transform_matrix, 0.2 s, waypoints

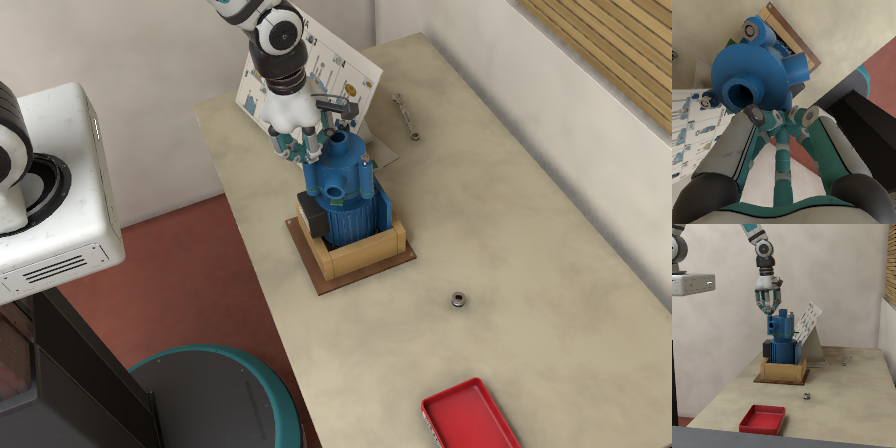R 463 54 279, 7 0 -100, -98 18 -7, 1, tips 0 -8 144, 8 -2 145, 4 8 144, -7 6 144, -9 -3 145. Base. Camera 305 -639 973, 17 60 -78, 93 -36 -8
matrix: -0.184 -0.980 0.072 0.463 -0.983 0.184 0.001 0.054 -0.014 -0.070 -0.997 0.279; gripper: 0.001; thumb: 0.000 -0.008 0.144; index: 0.008 -0.002 0.145; middle: 0.004 0.008 0.144; ring: -0.007 0.006 0.144; little: -0.009 -0.003 0.145
base: 0.000 0.000 0.000

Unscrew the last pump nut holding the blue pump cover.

matrix: -0.080 -0.994 0.071 0.463 -0.997 0.080 -0.001 0.053 -0.005 -0.070 -0.998 0.274; gripper: 0.000; thumb: 0.000 0.003 0.137; index: -0.010 0.003 0.132; middle: -0.005 -0.007 0.132; ring: 0.006 -0.008 0.131; little: 0.011 0.004 0.131
